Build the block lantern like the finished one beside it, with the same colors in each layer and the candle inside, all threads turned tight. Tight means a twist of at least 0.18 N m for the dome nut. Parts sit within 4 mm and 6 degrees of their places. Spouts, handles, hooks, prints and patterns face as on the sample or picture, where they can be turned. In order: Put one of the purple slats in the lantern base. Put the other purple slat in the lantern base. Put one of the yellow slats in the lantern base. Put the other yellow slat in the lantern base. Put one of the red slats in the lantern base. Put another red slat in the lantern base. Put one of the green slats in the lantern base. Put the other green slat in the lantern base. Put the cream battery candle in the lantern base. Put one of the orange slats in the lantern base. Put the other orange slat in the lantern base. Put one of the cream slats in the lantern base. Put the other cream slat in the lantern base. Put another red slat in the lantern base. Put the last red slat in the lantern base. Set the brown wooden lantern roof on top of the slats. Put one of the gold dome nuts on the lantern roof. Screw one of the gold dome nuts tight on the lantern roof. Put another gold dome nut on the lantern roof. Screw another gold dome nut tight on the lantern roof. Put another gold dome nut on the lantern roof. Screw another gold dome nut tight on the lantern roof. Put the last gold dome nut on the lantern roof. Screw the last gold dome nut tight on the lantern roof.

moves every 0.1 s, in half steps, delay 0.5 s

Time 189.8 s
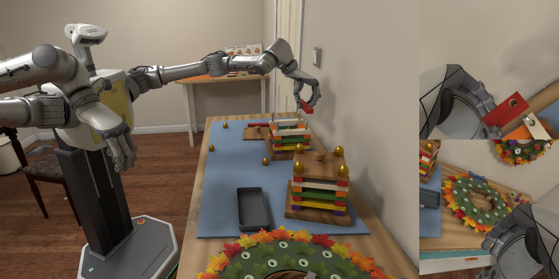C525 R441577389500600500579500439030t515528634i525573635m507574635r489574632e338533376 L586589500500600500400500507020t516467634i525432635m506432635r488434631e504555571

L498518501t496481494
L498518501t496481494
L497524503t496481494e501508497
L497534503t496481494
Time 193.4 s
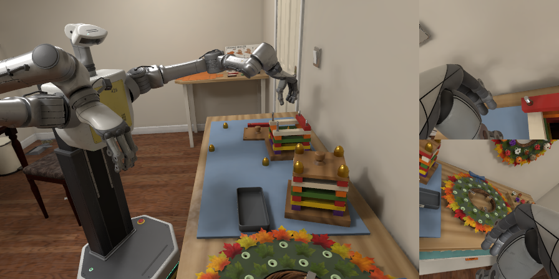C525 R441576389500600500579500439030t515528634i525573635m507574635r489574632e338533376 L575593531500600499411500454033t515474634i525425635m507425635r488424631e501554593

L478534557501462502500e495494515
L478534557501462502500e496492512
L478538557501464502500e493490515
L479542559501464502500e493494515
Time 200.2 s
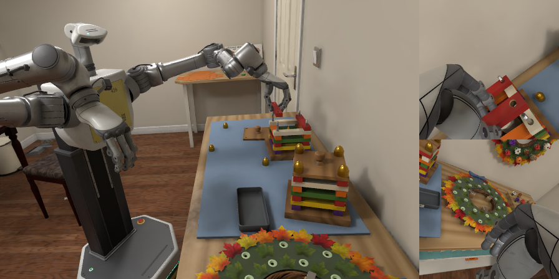C525 R441577389500600500579500439030t515528634i525573635m507574635r489574632e338533376 L558590501500600500400500507019t516467634i525432635m506432635r488432631e500547588

L499526503t500479493
L499536503t500479493
L499534503t500479493
L499524503t500479493
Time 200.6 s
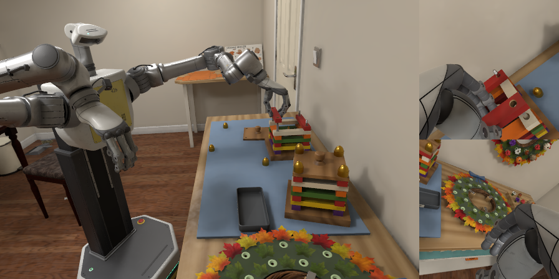C525 R441577389500600500579500439030t515528634i525573635m507574635r489574632e338533376 L558596502500600500400500508019t516467634i525432635m506432635r488432631e501549589

L499514503t500489497i499506498m500503499r500501500
Lt500499500i500501500m500501500r500501500
Lt500501500i500499500m500499500r500499500
hold
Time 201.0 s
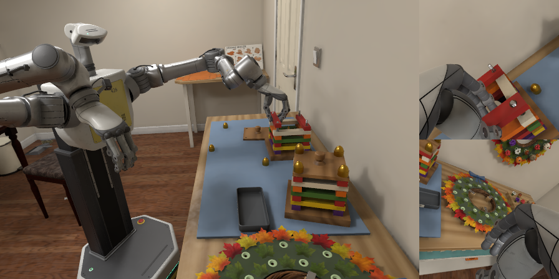C525 R441577389500600500579500439030t515528634i525573635m507574635r489574632e338533376 L558603502500600500400500508019t516467634i525432635m506432635r488432631e501553589

Lt500500499i500499500m500499500r500498500
Li500499500m500498500r500498500
Lt500503500i500496500m500496500r500496500
Li500497500m500497500r500497500
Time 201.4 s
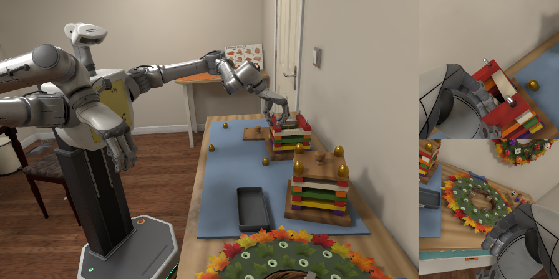C525 R441577389500600500579500439030t515528634i525573635m507574635r489574632e338533376 L558606502500600500400500508021t516468634i525431635m506432635r488432631e501555589

Lr500497500
hold
hold
hold
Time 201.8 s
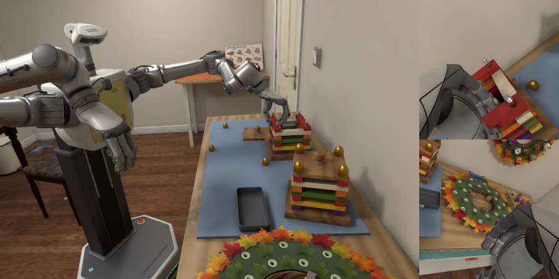C525 R441577389500600500579500439030t515528634i525573635m507574635r489574632e338533376 L558606502500600500400500508024t515469634i525429636m506429635r488430631e501555589

L498486501e500488494
L499470503t500502500i500498500m500498500r500498500
L498446505t499504500i500496500m500495500r500496500
L495432515500502500500i500496500m500496500
L490436544
L485452576500502500500
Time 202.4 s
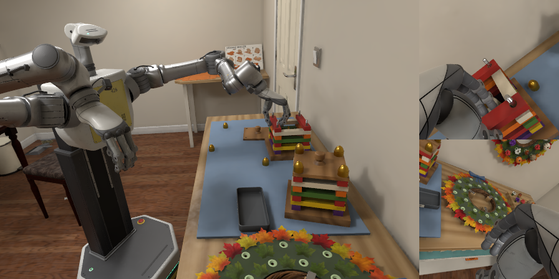C525 R441577389500600500579500439030t515528634i525573635m507574635r489574632e338533376 L558606502500600500400500508029t515472634i525427636m506427635r488426631e501553589

L481474594
L481498600500504500500e464490588
L482518598e460494585
L481530594501504502500
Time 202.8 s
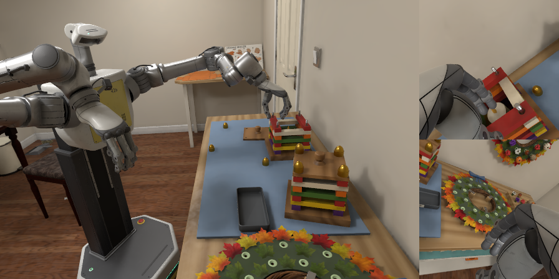C525 R441577389500600500579500439030t515528634i525573635m507574635r489574632e338533376 L557596503500600500400500508036t514475634i525423636m506423635r488423631e500549590

L481542590501504502500
L484554585500504500500
L484566574
L486574562501502502500
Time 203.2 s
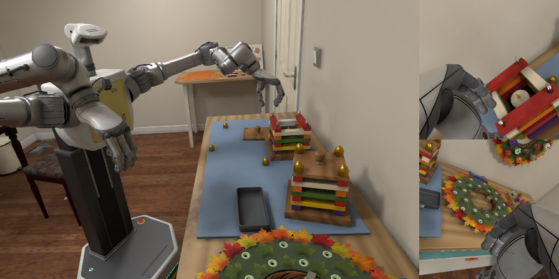C525 R441576389500600500579500439030t515528634i525573635m507574635r489574632e338533376 L554590523501600500401501511038t514476634i525422636m506422635r488422631e491545612

L490576544501502502500
L492572526498502501500
L496556512500502500500
L498536505
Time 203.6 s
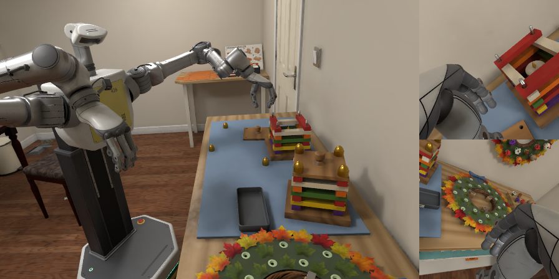C525 R441576389500600500579500439030t515528634i525573635m507574635r489574632e338533376 L550601542501600500401501513038t514476634i525422636m506422635r488422631e482547628

L498516501
hold
hold
hold
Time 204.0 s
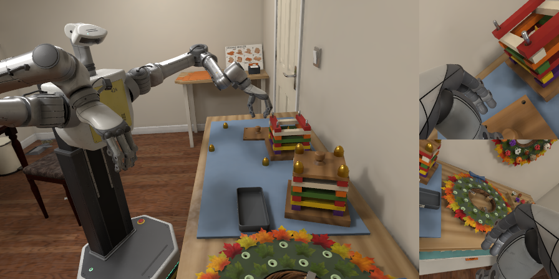C525 R441576389500600500579500439030t515528634i525573635m507574635r489574632e338533376 L549615550500600500401500515038t514476634i525422636m506422635r488422631e479550632

hold
L494510502
L492524501
L494530500
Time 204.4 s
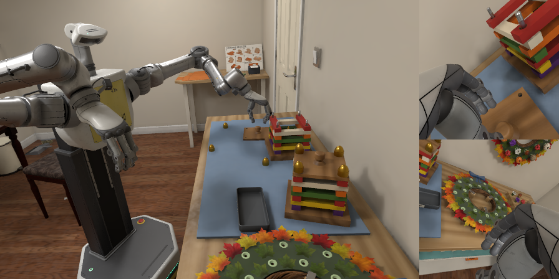C525 R441576389500600500579500439030t515528634i525573635m507574635r489574632e338533376 L548620551500600500401500515038t514476634i525422636m506422635r488422631e480553632

L496530499t500498500i500502500m500501500r500502500e507510495
L496528499t501494500i500506500m500505500r500505500e508510493
L497522499t501491500i500509500m500508500r500508500e505508496
L498514501t502490500i500510500m500510500r500510500
Lt500502500i500506500m500505500r500505500
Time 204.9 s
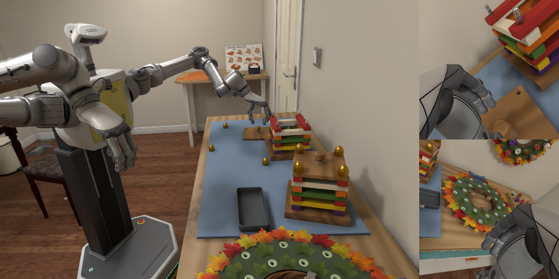C525 R441576389500600500579500439030t515528634i525573635m507574635r489574632e338533376 L548623551500600500401500515038t514476634i525422636m506422635r488422631e480554632

Lt500500499i500501500m500501500r500505500
Lt501488496i499506497m500503498r500504500
Lt503475492i498511495m500505497
Lt503468488i498516494m500508496
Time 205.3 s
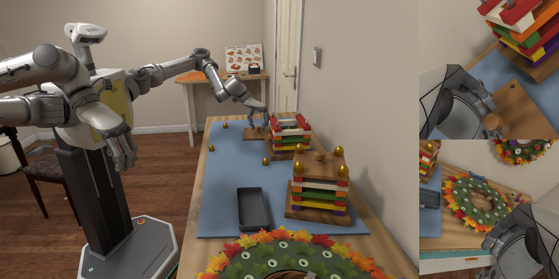C525 R441577389500600500579500439030t515528634i525573635m507574635r489574632e338533376 L547630550500600500401500515025t515470634i525430636m506429635r488429631e481556631

L498494501t502475491i498514495m500508497
L498480501t501481495i498512497m500507498
L498462501t501482494
L498438501t501482494i498512496m500508497
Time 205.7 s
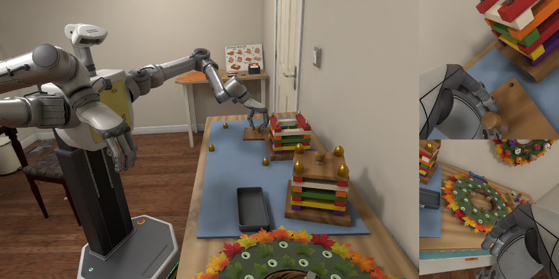C525 R441576389500600500579500439030t515528634i525573635m507574635r489574632e338533376 L547630551500600500401500515022t515470634i525433635m506431635r488435632e481556631

L497414499t501482494
L499398498500498500500t501479493i498514495m500509497
L501388496t502476491i498515494m500510496
L502386495500496500500t502473490i497517494m500511496
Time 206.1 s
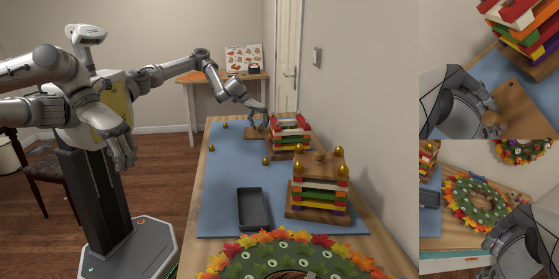C525 R441577389500600500579500439030t515528634i525573635m507574635r489574632e338533376 L547628551500600500401500515020t516466633i525432635m506430635r488437631e480554632

L505386492500496500500t502473490e505462483
L508388487500496500500t502473490
L508388482t502473490
L515390476500496500500t502473490
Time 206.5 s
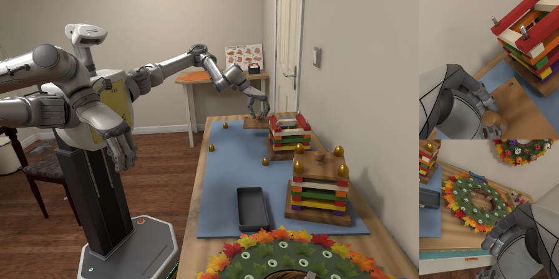C525 R441576389500600500579500439030t515528634i525573635m507574635r489574632e338533376 L548612550500600500401500514019t516466633i525433635m506430635r488437631e478549632

L520394467t502473490
L529410451502496499500t502473490
L541430436502496499500t502473490
L549472423t502473490e549490408
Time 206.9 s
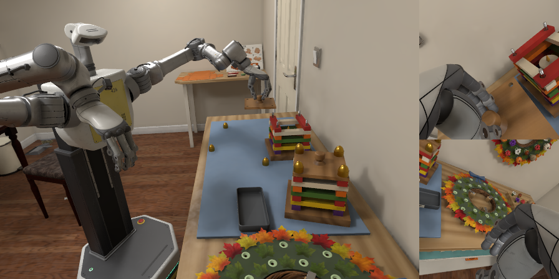C525 R441576389500600500579500439030t515528634i525573635m507574635r489574632e338533376 L549585548500600500401500512019t516466634i525433635m507430635r488437631e479540629

L552512415499496498500t502473490
L550546420t502474490
L547566430499496498500t502474489
L539574443t502474490
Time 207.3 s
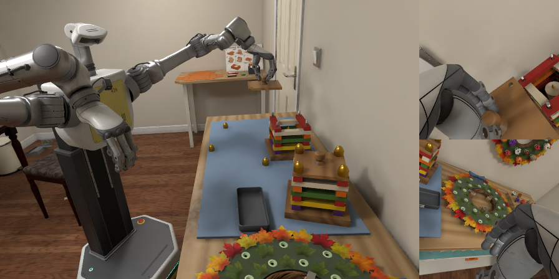C525 R441576389500600500579500439030t515528634i525573635m507574635r489574632e338533376 L554566541499600500400499509019t516466634i525433635m507430636r488437631e484536620

L532572452t502474490m499511495
L522556467t502474490
L511538479t502474490m500511495
L504518492t502474490
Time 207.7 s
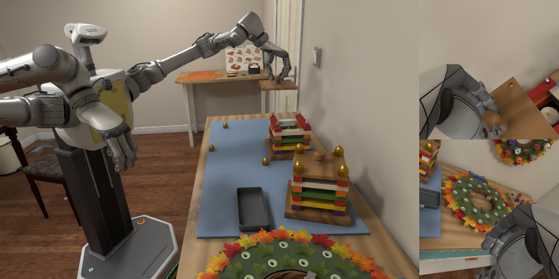C525 R441577389500600500579500439030t515528634i525573635m507574635r489574632e338533376 L565567524499600500400499507019t516466634i525433635m507430636r488437631e494537601

L500506500t501474490
Lt501474490
Lt501474490
L497498499t501474490
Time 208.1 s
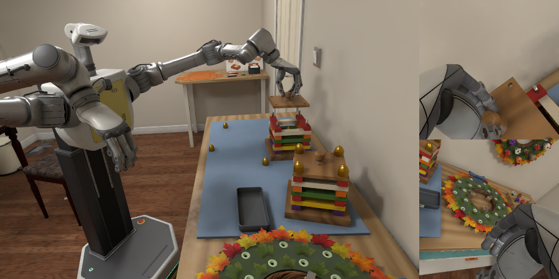C525 R441577389500600500579500439030t515528634i525573635m507574635r489574632e338533376 L572581513499600500400499506019t516466633i525433635m506430635r488437631e499544590

L497500491t501474490
L494504479t501474490
L490514467t501474490e506502470
L491522465t501474490
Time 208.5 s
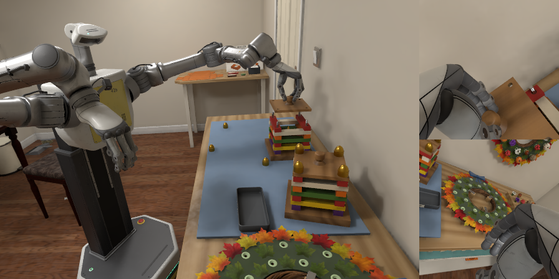C525 R441576389500600500579500439030t515528634i525573635m507574635r489574632e338533376 L573583511500600500400500506019t516466633i525433635m506430635r488437631e500545589

L494524477t501474490
L495522493t501474490
L496518501t501474490
L499512503t501474490
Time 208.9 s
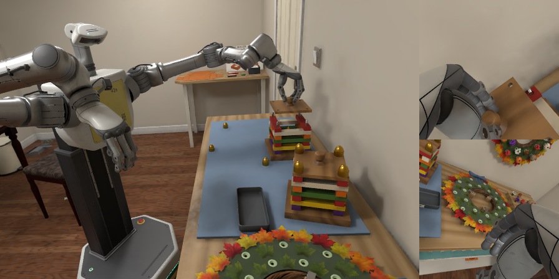C525 R441577389500600500579500439030t515528634i525573635m507574635r489574632e338533376 L573585508500600500400500506019t516466633i525433635m506430635r488437631e501546586

L499508503t501474490
L499510503t501474490
L498514501t500474490
L498516501t500474490
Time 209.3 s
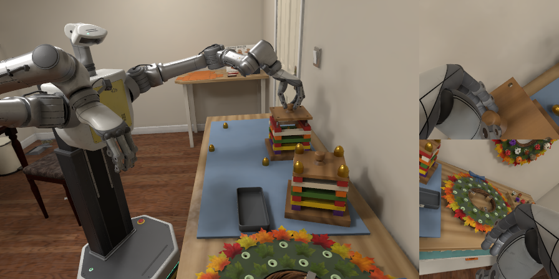C525 R441577389500600500579500439030t515528634i525573635m507574635r489574632e338533376 L572590503500600500400500506019t516466633i525433635m506430635r488437631e502548584

L499518503t500474490
L499516503t500480494i498512496m500508497
L499508503t500493498i500504499m500503499
Lt500500499i500499500m500499500
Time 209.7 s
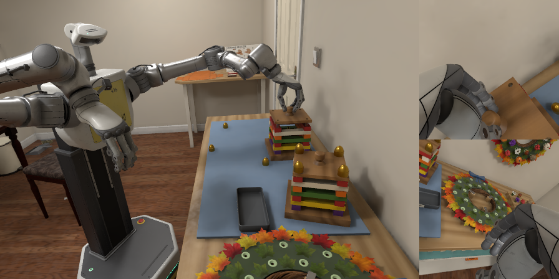C525 R441577389500600500579500439030t515528634i525573635m507574635r489574632e338533376 L572592504500600500400500506019t516466633i525433635m506430635r488437631e502549584

Lt500500499r500499500
Li500499500m500499500r500498500
Lt500499500i500499500m500499500r500498500
Lt500502500i500497500m500497500r500496500
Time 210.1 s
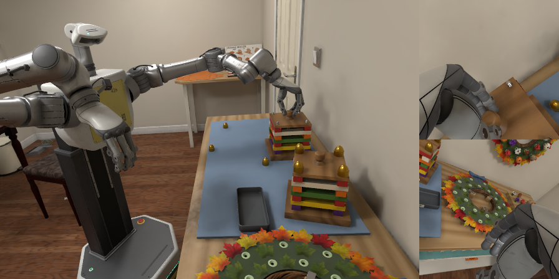C525 R441577389500600500579500439030t515528634i525573635m507574635r489574632e338533376 L572596503500600500400500506019t516467634i525433635m506430635r488437631e502551584

Lt499506501i500493500m500494500r500492500
Lt499507501r500490500
Lt499504501m500498500r500492500
Lt500501500
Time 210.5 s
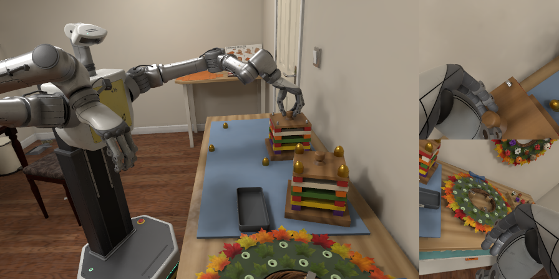C525 R441577389500600500579500439030t515528634i525573635m507574635r489574632e338533376 L572597503500600500400500506023t515469633i525431636m506429635r488435631e502551584

hold
hold
hold
L499484503t500498500i500502500m500502500r501502500
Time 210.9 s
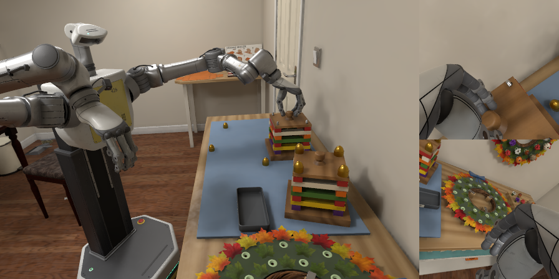C525 R441577389500600500579500439030t515528634i525573635m507574635r489574632e338533376 L572597504500600500400500506034t515474634i525425636m506423635r488427631e502551584

L498466501t500497500m500501500
L501442491500504500500t501492499i499505499m500502500r500502500
L503424478500508500500t500499500i500501500m501500500
L508414459502510499500m500501500e499460443
L513418442504514499500m500501500
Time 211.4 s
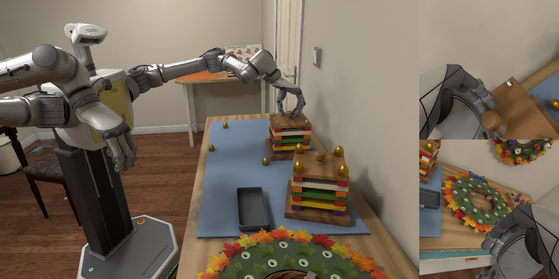C525 R441577389500600500579500439030t515528634i525573635m507574635r489574632e338533376 L572596504500600500400500506036t514475634i525424636m506424635r488423631e502551584

L516448422506518500500
L518490415511518500500
L518540426513520500500
L513580447512520498500
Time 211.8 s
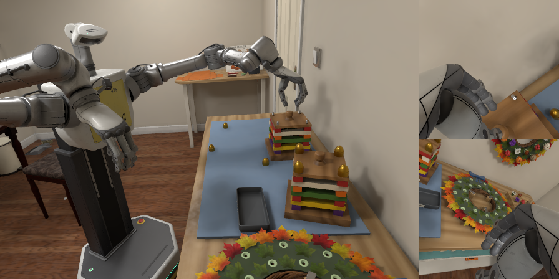C525 R441576389500600500579500439030t515528634i525573635m507574635r489574632e338533376 L573584500499600500400499509029t515471634i525427635m507425635r489426631e502547581

L507602468511520496500e503552463
L504608482509520497500e506550475
L500610489510520498500
L498610490512518498500
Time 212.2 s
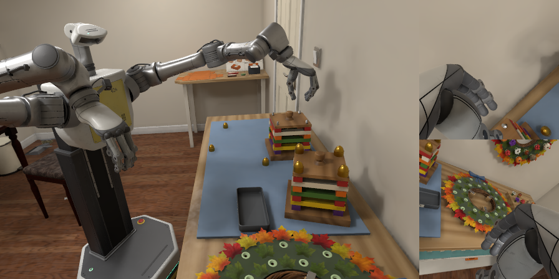C525 R441577389500600500579500439030t515528634i525573635m507574635r489574632e338533376 L577576483499600506403498522030t515472634i525427636m506426635r488426631e501542561

L498598494511514496500
L497588497509512497500
L498566501509508497500
L498542501509504497500
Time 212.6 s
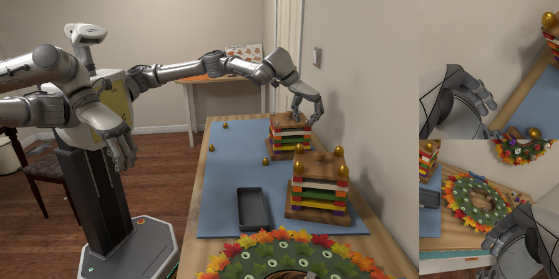C525 R441577389500600500579500439030t515528634i525573635m507574635r489574632e338533376 L578601476502599516408495538030t515472634i525427636m506426635r488426631e502553551

L497518503508502497500
hold
hold
hold
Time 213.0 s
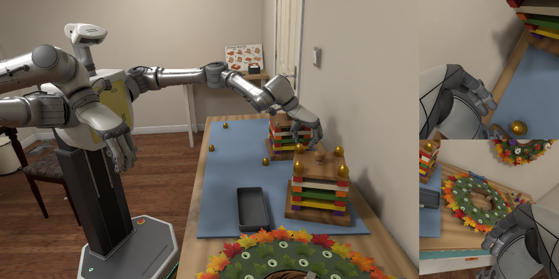C525 R441577389500600500579500439030t515528634i525573635m507574635r489574632e338533376 L579618475505597523411494545030t515472634i525427636m506426635r488426631e502562549

hold
hold
hold
hold
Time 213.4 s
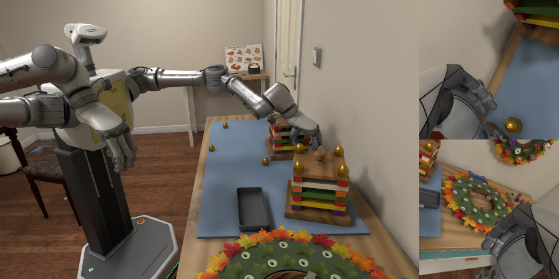C525 R441577389500600500579500439030t515528634i525573635m507574635r489574632e338533376 L579622475507596528412493546030t515472634i525427636m506426635r488426631e502565547

hold
L496512506
L496526506
L495532504
L496528501e498514488
L497528503
L498524505
L499524504
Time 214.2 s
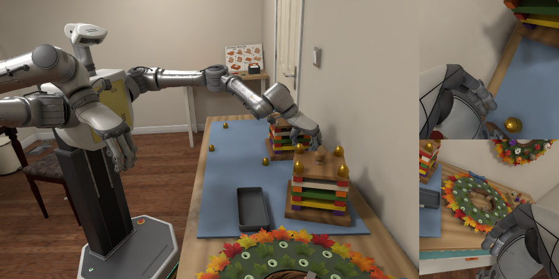C525 R441577389500600500579500439030t515528634i525573635m507574635r489574632e338533376 L578624475507596528412493546030t515472634i525427636m506426635r488426631e502567548

L499520503
L499512503
hold
hold
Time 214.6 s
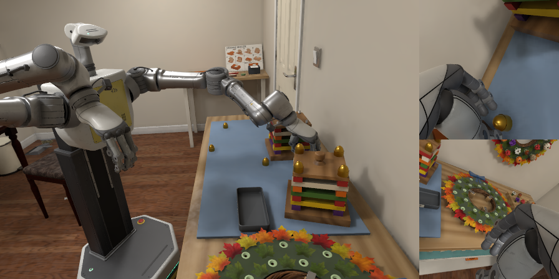C525 R441577389500600500579500439030t515528634i525573635m507574635r489574632e338533376 L578631475507596528412493546030t515472634i525427636m506426635r488426631e502569547

Lt500498500i500502500m500502500r500502500
Lt501495500i500506500m500505500r500505500
Lr500505500
Lt500501500i500506500m500505500r500505500
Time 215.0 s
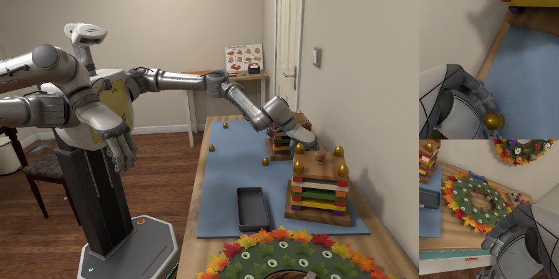C525 R441577389500600500579500439030t515528634i525573635m507574635r489574632e338533376 L578634475507596528412493546030t515472634i525427636m506426635r488426631e501571547

Lt500500499i500502500m501500500r500505500
L497500503t501493498i499504498m500501499r500505500
Lt502484496i499506497m500502498
Lt502482495i499509497m499504498
Lt501487497i499508498m500503499
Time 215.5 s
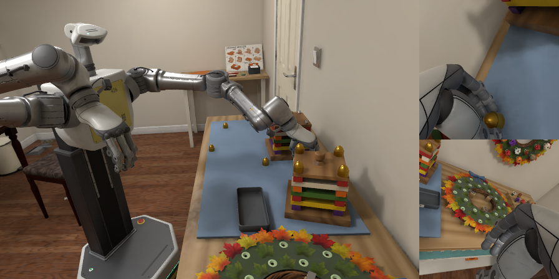C525 R441577389500600500579500439030t515528634i525573635m507574635r489574632e338533376 L578634475507596528412493546023t515469634i525431636m506431635r488431631e501571547

Lt500491498i499507498
Lt500491498
Lt500491498
Lt500490497
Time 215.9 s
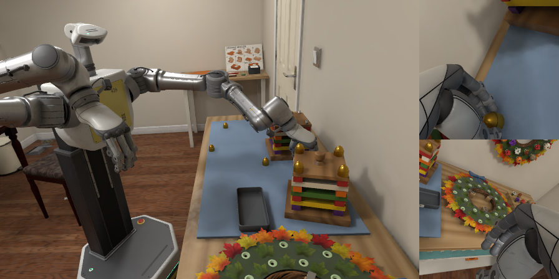C525 R441577389500600500579500439030t515528634i525573635m507574635r489574632e338533376 L578634475507596528412493546020t516467633i525432635m507431635r489436631e501571547

L499496503t500490497
L499488503t500490497
L498480501t500490497
L497476486t500491497
